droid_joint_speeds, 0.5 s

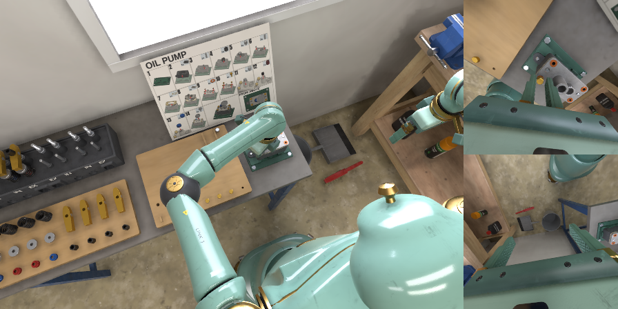R joints 59 93 -39 135 141 -120 84, 310 -381 235, 0 0 -100, 0 100 0, 110. L joints 84 10 -88 86 111 -108 -44, 466 -5 93, 0 0 -100, 43 -90 0, 19. Torso joints 327. Base. Camera 189 211 953, 33 -13 -94, -38 -93 0

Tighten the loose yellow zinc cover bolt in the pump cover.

[0.00, 0.00, 0.00, 0.00, 0.00, 0.00, 0.00, 0.00, 0.18, 0.01, -0.23, 0.01, 0.05, 0.26, 1.97, 0.83, 0.000, 0.000, 0.000, 0.000]
